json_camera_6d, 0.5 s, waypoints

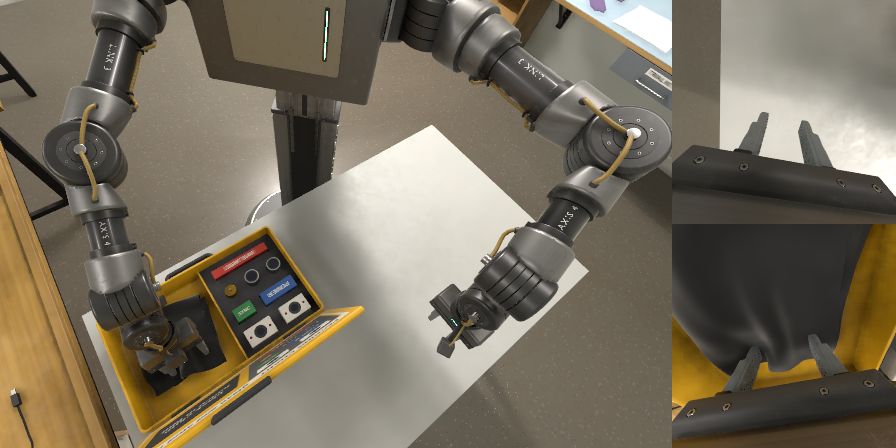R -336 308 765, 6 63 77, 80 -49 34, 66. L 231 221 728, -9 47 88, -59 -74 33, 43. Camera 875, 9 -47 -88
{"right": {"position": [-0.336, 0.308, 0.765], "rotation": [-0.593, -0.603, 0.534, 0.804, -0.489, 0.340], "gripper": 0.066}, "left": {"position": [0.231, 0.221, 0.728], "rotation": [-0.802, 0.490, -0.342, -0.591, -0.735, 0.332], "gripper": 0.043}}

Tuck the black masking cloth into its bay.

{"right": {"position": [-0.336, 0.309, 0.767], "rotation": [-0.593, -0.604, 0.533, 0.804, -0.488, 0.340], "gripper": 0.066}, "left": {"position": [0.230, 0.221, 0.728], "rotation": [-0.802, 0.490, -0.342, -0.591, -0.736, 0.331], "gripper": 0.043}}
